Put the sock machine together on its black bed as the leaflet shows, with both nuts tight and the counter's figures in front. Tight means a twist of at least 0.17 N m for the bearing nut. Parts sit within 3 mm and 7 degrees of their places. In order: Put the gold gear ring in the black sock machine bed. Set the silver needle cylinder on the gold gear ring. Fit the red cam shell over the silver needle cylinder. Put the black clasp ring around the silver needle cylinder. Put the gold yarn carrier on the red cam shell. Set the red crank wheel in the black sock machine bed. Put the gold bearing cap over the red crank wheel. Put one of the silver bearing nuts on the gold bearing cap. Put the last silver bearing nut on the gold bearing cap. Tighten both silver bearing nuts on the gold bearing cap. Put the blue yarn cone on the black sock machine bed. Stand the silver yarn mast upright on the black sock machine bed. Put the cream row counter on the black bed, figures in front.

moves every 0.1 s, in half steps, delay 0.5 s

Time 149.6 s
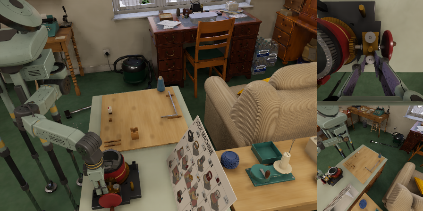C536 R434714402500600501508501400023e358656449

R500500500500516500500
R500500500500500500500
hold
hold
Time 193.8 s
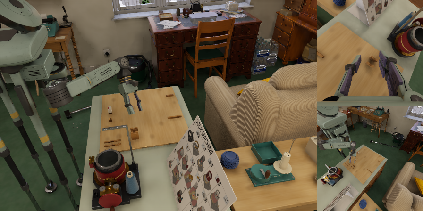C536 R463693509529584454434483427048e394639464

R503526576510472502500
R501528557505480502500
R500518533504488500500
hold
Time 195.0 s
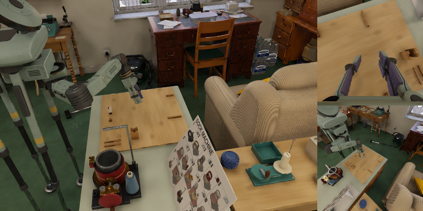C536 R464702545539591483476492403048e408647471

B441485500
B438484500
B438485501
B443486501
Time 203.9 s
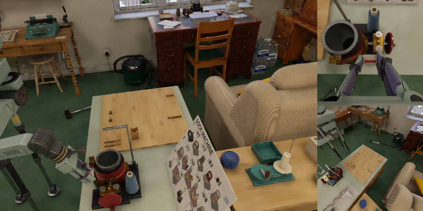C536 R422703407546588508517500401033e311676425

R500500500
hold
hold
R498500501
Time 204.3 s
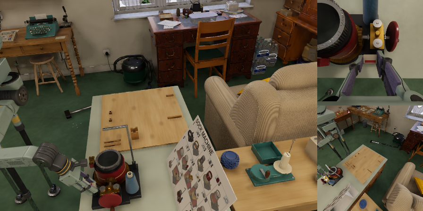C536 R422717405547588508516500401033e309684426

R497502499
R497506499
R498510501
R500510500
R500510500
R500510500
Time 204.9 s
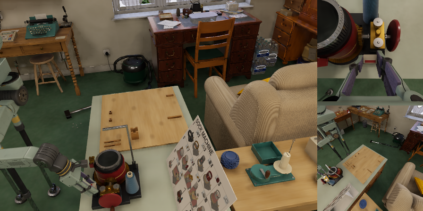C536 R422717405546588508516500401033e309684426

R501510502
R500510500
R500510500
R500510500
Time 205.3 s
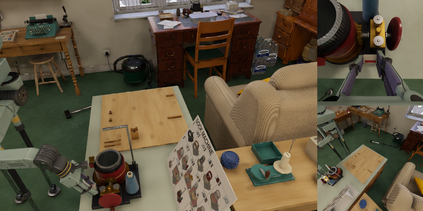C536 R422719405546588508516500401033e309685426

R500510500
hold
R500500500
hold
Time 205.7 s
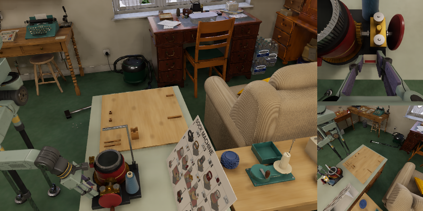C536 R422722405546588507516500401033e309686426

hold
hold
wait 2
R501500502500500500514
R501500502500500500509
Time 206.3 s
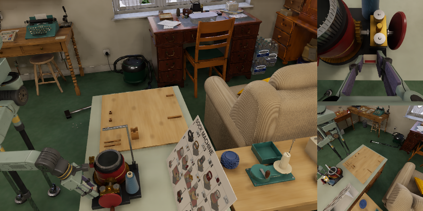C536 R422722405546588508516500401033e309687427

hold
hold
hold
hold
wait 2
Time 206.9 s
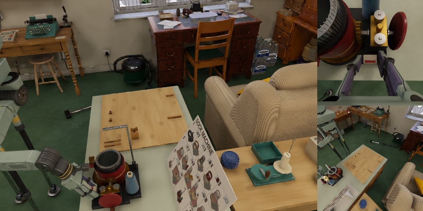C536 R422722405546588508516500401042e309687427

R497500499
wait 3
R500474500
R500446500
R498418501
R494410501
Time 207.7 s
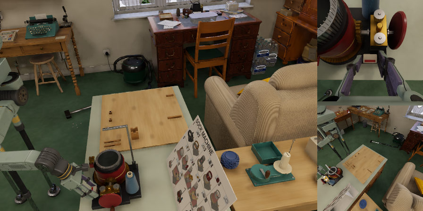C536 R421722405547588508516500401042e308687427

R486406498
R478412495
R475424494
R479438497
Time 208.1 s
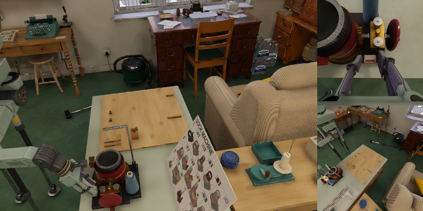C536 R421713405547588507516500401042e309682426

R488466497
hold
R500502500
hold
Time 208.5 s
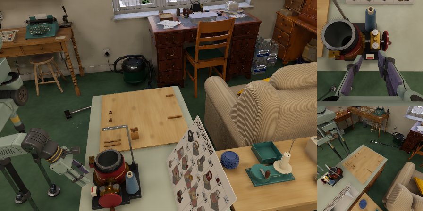C536 R417694404547588507516500401042e308672425

hold
hold
hold
hold
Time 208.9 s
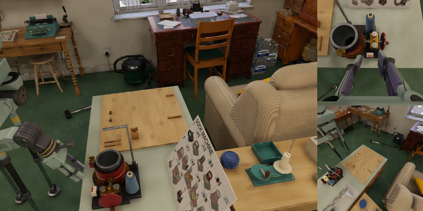C536 R416690404547588508516500401042e307670425

hold
hold
hold
hold
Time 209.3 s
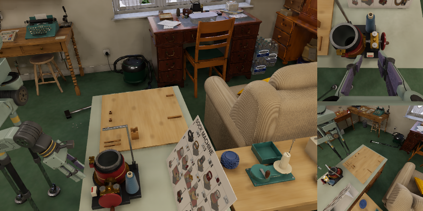C536 R416690404547588508516500401042e307670425

hold
hold
hold
hold
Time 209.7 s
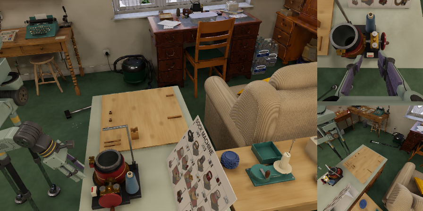C536 R416690404547588508516500401042e307670425

done
